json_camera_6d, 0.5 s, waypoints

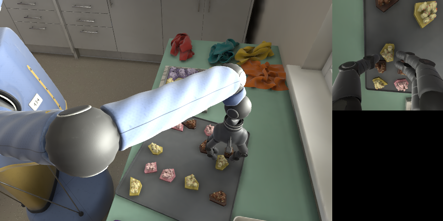R 218 168 896, 2 68 73, -95 -22 24, 42, tips 0 -33 177, 15 31 178, -15 32 178. Base. Camera 835, -3 -69 -73
{"arm": {"position": [0.218, 0.168, 0.896], "rotation": [-0.321, 0.698, -0.640, -0.947, -0.219, 0.235], "gripper": 0.042, "thumb": [0.000, -0.033, 0.177], "index": [0.015, 0.031, 0.178], "middle": [-0.015, 0.032, 0.178]}, "base": [0.000, 0.000, 0.000]}

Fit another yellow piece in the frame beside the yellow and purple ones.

{"arm": {"position": [0.220, 0.183, 0.912], "rotation": [-0.326, 0.697, -0.639, -0.945, -0.215, 0.246], "gripper": 0.042, "thumb": [0.000, -0.033, 0.177], "index": [0.015, 0.031, 0.178], "middle": [-0.015, 0.032, 0.178]}, "base": [0.000, 0.000, 0.000]}
